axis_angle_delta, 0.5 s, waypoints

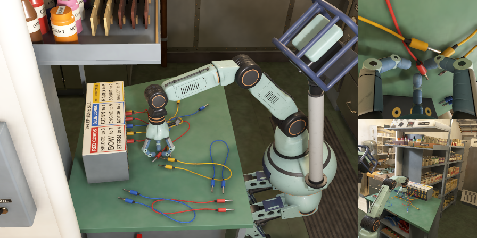R 546 198 6, -3 17 -98, -2 98 17, 28, tips 0 -22 132, 19 11 132, -19 11 132. Base. Camera 521 1277 1112, -4 -76 -65, -100 3 2

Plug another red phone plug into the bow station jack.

position: 0.0 0.0 -0.6; rotation: -0.40 -0.79 -0.47 0.1; gripper: 1.9; thumb: 0.0 0.4 0.0; index: -0.4 -0.3 0.0; middle: 0.4 -0.2 0.0
base: 0.0 0.0 0.0
